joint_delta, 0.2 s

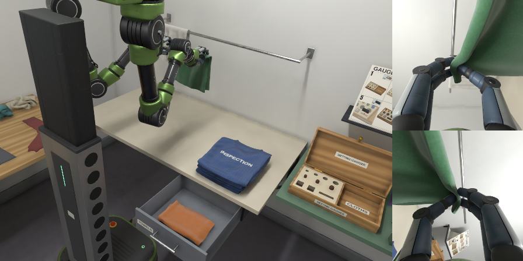R joints -13 6 131 -9 -92 9, 627 -140 1355, 100 1 -7, 7 0 100, 1, tips 0 -10 143, 12 8 146, -12 8 146. L joints -22 8 129 -16 -93 16, 625 89 1354, 100 1 -7, -7 0 -100, 1, tips 0 7 143, 12 -12 146, -12 -10 146. Torso joints 843. Base. Camera -682 -958 1854, 72 45 -53, 57 -81 8

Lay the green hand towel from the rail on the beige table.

R496490466507498512499t500512495i500488494m500488495 L516486472522499499499t500489495i500512495m500511495
